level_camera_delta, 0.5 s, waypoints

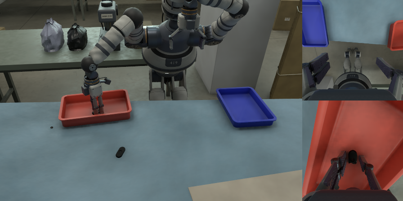R -253 699 933, 0 100 0, -59 0 81, 37. L 155 441 1039, 0 100 0, -99 0 -11, 120. Camera 722, 0 57 82, 100 0 0

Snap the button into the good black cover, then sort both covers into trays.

R501442497498495501500
